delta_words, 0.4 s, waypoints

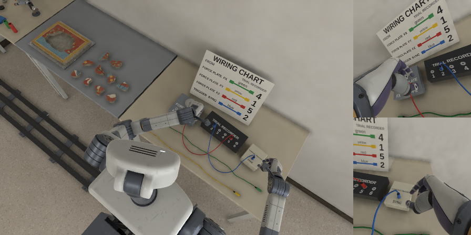R 462 1190 329, -31 87 38, 77 0 64, 11, tips 15 29 124, 15 65 125, 7 43 69, -10 41 61, -22 40 56. L 138 1149 579, 11 99 3, -43 7 -90, 10, tips 15 -29 124, 15 -65 126, 6 -43 74, -10 -40 66, -21 -39 59. Base. Camera 2087, 2 90 44, 100 -2 0

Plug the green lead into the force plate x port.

R left 1 up 21 near 39 tipnear 17 ccw 3 tipright 19 open 1t500500500i500500500m500499503r500500504l500500502 L left 59 down 15 away 7 tipaway 9 cw 2 tipleft 16 open 1t500500500i500500500m500500500r500500500l501500500 B500500500
